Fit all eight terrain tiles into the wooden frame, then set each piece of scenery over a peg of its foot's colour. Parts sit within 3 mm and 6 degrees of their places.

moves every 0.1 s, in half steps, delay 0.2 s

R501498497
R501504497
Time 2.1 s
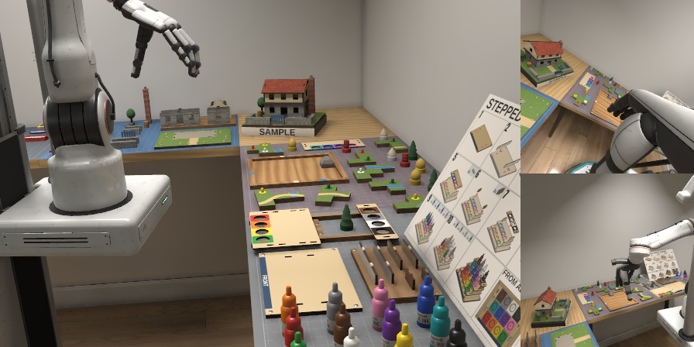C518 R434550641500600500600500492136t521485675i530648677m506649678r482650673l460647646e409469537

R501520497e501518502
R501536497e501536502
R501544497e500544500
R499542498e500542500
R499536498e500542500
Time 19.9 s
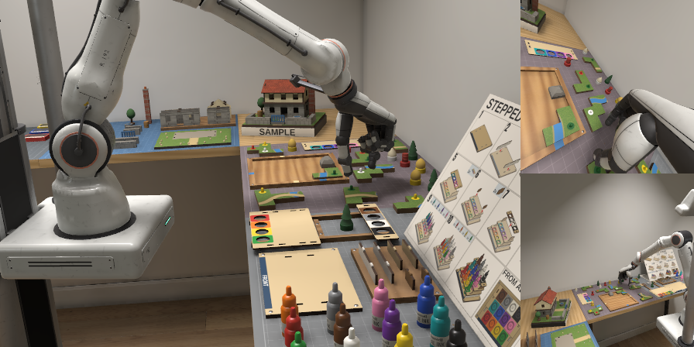C518 R557603580498600501580502560036t521527677i522606678m508562605r486558594l470556584e447490539

R550498417502438499500
R549500415501438502500
R544500423501444502500
R539500432500450500500
R535506438498456501500
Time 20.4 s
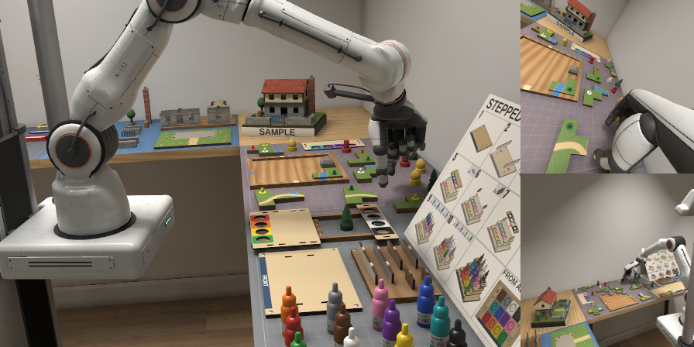C518 R571603559500600501535500594036t521527677i522606678m508562605r486558594l470556584e467503530

R529516449498464501500
R520524464498474501500
R508526482498488501500
R500522494498496501500
R497512499
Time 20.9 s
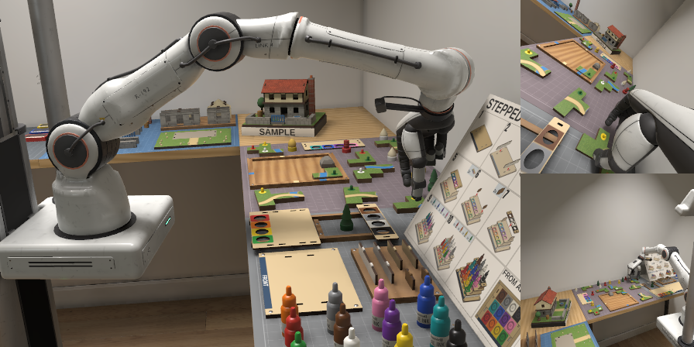C518 R580606545500600502497498600036t521527677i522606678m508562605r486558594l470556584e485524524

R498502501498500501500
hold
hold
hold
hold
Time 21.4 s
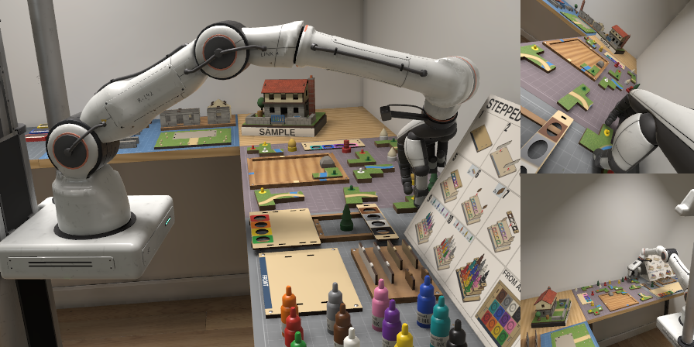C518 R580609544499600501495499600036t521527677i522606678m508562605r486558594l470556584e486527523

R497498499
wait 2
Rt500503500i499498500
Rt500506500i499495500
Rt500506500i500495500
Rt500506500i500494500
Rt500505500i500494500
Rt500504500i500495500
Rt500504500i500498500
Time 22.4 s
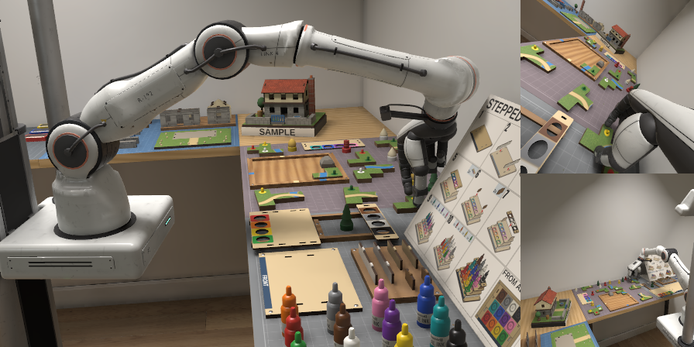C518 R580609544499600501495499600027t521533677i521602678m508561605r486558594l470556584e486527523

Rt500505500
Rt500505500
Rt500505500
Rt500505500
Rt500505500
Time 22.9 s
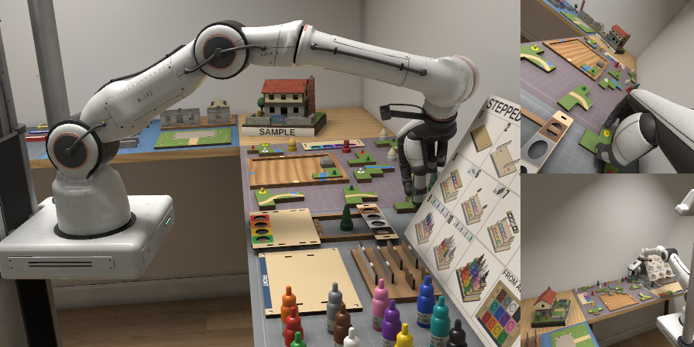C518 R580609544500600500495500600020t521539677i522599678m508561605r486558594l470556584e486526523

Rt500505500
Rt500505500
Rt500506499i500500499
Rt500506499
Rt500505500
